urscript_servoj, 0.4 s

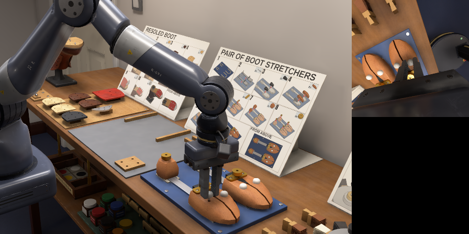R joints 57 49 66 0 64 44, 358 -460 69, 0 0 -100, -98 19 0, 17. Torso joints 456. Base. Camera -248 -1079 577, 59 72 -36, 78 -63 2
servoj([0.9952, 0.8625, 1.1562, -0.0029, 1.1209, 0.7712])
rq_move(217)
set_torso([0.456])
set_base([0.000, 0.000, 0.0000])

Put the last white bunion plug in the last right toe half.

servoj([0.9922, 0.8695, 1.1614, -0.0107, 1.1085, 0.7776])
rq_move(255)
